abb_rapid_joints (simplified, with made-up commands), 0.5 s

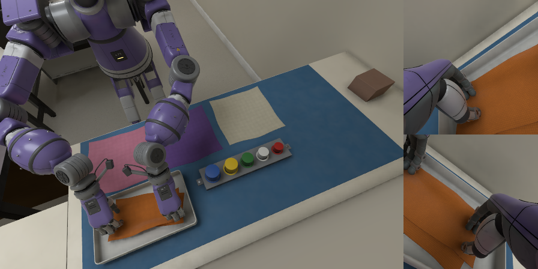R joints 100 34 -90 77 -133 52 -123, 655 -151 20, 0 0 -100, 100 3 0, 24, tips 15 28 124, 21 66 125, 4 67 125, -13 67 122. L joints 94 9 -75 54 36 -60 54, 691 27 20, 0 0 -100, -100 -3 0, 24, tips 15 -27 125, 21 -65 126, 4 -66 125, -13 -67 122. Torso joints 411. Base. Camera 869 133 674, -53 11 -84, 34 94 -9
T_ROB_R: MoveAbsJ [100.1,34.2,-90.3,76.9,-133.2,51.8,-123.4], v10, fine, tool0;
T_ROB_R: g_MoveTo 23.6;
T_ROB_R: Set_thumb [14.6,27.7,124.3];
T_ROB_R: Set_index [21.5,66.1,125.3];
T_ROB_R: Set_middle [3.7,66.5,125.0];
T_ROB_R: Set_ring [-12.8,66.7,121.7];
T_ROB_L: MoveAbsJ [94.3,8.8,-74.9,53.6,35.5,-60.2,53.7], v10, fine, tool0;
T_ROB_L: g_MoveTo 23.7;
T_ROB_L: Set_thumb [15.4,-27.0,124.5];
T_ROB_L: Set_index [20.8,-65.3,125.5];
T_ROB_L: Set_middle [4.2,-66.1,124.9];
T_ROB_L: Set_ring [-12.6,-66.9,121.8];
Set_torso [410.5];
Set_base [0.0,0.0,0.0];

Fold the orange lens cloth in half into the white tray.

T_ROB_R: MoveAbsJ [99.7,33.4,-90.2,78.2,-135.6,55.1,-118.3], v20, fine, tool0;
T_ROB_R: g_MoveTo 24.3;
T_ROB_R: Set_thumb [15.0,27.1,124.5];
T_ROB_R: Set_index [21.6,66.3,125.4];
T_ROB_R: Set_middle [3.8,65.9,125.0];
T_ROB_R: Set_ring [-12.5,65.9,121.5];
T_ROB_L: MoveAbsJ [94.4,9.0,-74.5,51.8,37.7,-57.6,48.7], v20, fine, tool0;
T_ROB_L: g_MoveTo 24.0;
T_ROB_L: Set_thumb [14.4,-27.9,124.5];
T_ROB_L: Set_index [21.6,-66.4,125.6];
T_ROB_L: Set_middle [4.2,-67.0,125.8];
T_ROB_L: Set_ring [-12.5,-66.3,121.8];
Set_base [0.0,0.1,0.0];
